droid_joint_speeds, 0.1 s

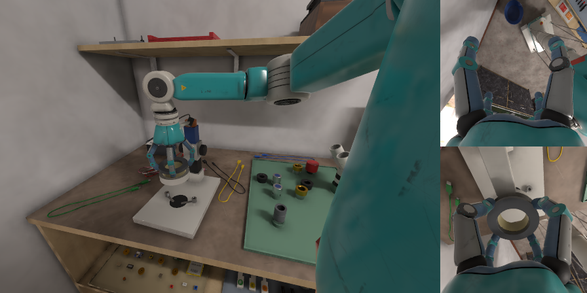R joints 48 52 -50 90 -112 90 80, 488 -316 163, 1 -2 -100, -77 63 -2, 76, tips 0 -46 123, 45 0 123, 0 44 123, -45 0 123. L joints 99 76 -57 102 -60 115 -16, 374 302 546, -5 0 -100, 28 -96 -2, 126, tips 0 73 123, 73 0 123, 0 -73 123, -73 0 123. Torso joints 594. Base. Head -53 24. Camera 132 -74 403, 55 -73 -41, -80 -61 0

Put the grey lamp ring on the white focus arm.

[-0.04, -0.01, -0.02, -0.01, -0.03, -0.05, -0.01, 0.52, 0.000, 0.000, 0.000, 0.000, 0.000, 0.000, 0.000, 0.000, 0.000, 0.000, 0.000, 0.000, 0.00, 0.00, 0.00, 0.00, 0.00, 0.00, 0.00, 0.00, 0.000, 0.000, 0.000, 0.000, 0.000, 0.000, 0.000, 0.000, 0.000, 0.000, 0.000, 0.000, 0.000, 0.000, 0.000, 0.00, 0.00, 0.00]
